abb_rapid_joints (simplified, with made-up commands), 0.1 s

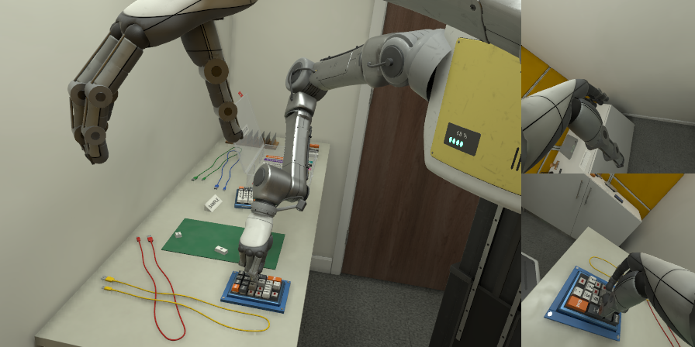R joints -7 76 -57 118 0 -16 44, 331 -357 54, -1 -2 -100, 75 66 -2, 1, tips 18 39 123, 19 64 124, 7 48 68, -11 46 61. L joints 90 42 -59 106 64 -97 78, 674 36 576, 0 0 -100, -100 0 0, 104, tips 9 10 133, 25 -112 135, 6 -113 135, -11 -113 131. Torso joints 883. Base. Camera 784 388 697, -47 -79 -39, -87 48 7
T_ROB_R: MoveAbsJ [-7.2,76.0,-57.4,117.9,0.0,-15.9,44.1], v10, fine, tool0;
T_ROB_R: g_MoveTo 1.0;
T_ROB_R: Set_thumb [17.6,38.5,122.5];
T_ROB_R: Set_index [18.9,63.6,124.1];
T_ROB_R: Set_middle [7.1,47.7,68.4];
T_ROB_R: Set_ring [-10.8,45.7,60.7];
T_ROB_L: MoveAbsJ [89.8,41.7,-58.9,106.4,63.9,-97.1,78.3], v10, fine, tool0;
T_ROB_L: g_MoveTo 103.7;
T_ROB_L: Set_thumb [8.8,9.9,133.1];
T_ROB_L: Set_index [24.9,-112.4,134.9];
T_ROB_L: Set_middle [6.5,-112.6,135.3];
T_ROB_L: Set_ring [-11.3,-113.2,131.3];
Set_torso [882.7];
Set_base [0.0,0.0,0.0];

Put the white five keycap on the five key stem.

T_ROB_R: MoveAbsJ [-3.7,75.5,-62.1,118.0,0.8,-15.6,41.3], v200, fine, tool0;
T_ROB_R: g_MoveTo 0.0;
T_ROB_R: Set_thumb [18.6,46.3,119.6];
T_ROB_R: Set_index [19.9,56.9,120.9];
T_ROB_R: Set_middle [7.1,47.7,68.3];
T_ROB_R: Set_ring [-10.7,45.3,60.9];
T_ROB_L: MoveAbsJ [89.8,41.7,-58.9,106.4,63.9,-97.1,78.4], v10, fine, tool0;
Set_base [0.2,0.0,0.0];
